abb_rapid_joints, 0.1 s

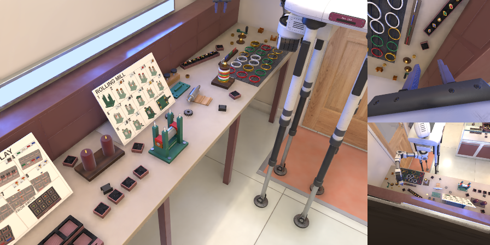R joints 68 110 -80 95 -81 96 -101, 751 -186 306, 13 -17 -98, 78 63 0, 42. Torso joints 632. Base. Camera -197 1546 1110, 43 -61 -66, -82 -58 0
MoveAbsJ [67.9,110.4,-80.0,94.6,-80.8,95.9,-100.7], vmax, fine, tool0;
g_MoveTo 41.8;
Set_torso [631.6];
Set_base [0.0,0.0,0.0];

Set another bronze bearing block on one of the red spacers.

MoveAbsJ [73.8,110.2,-80.4,93.3,-83.2,95.2,-103.8], vmax, fine, tool0;
Set_base [0.0,0.1,0.0];
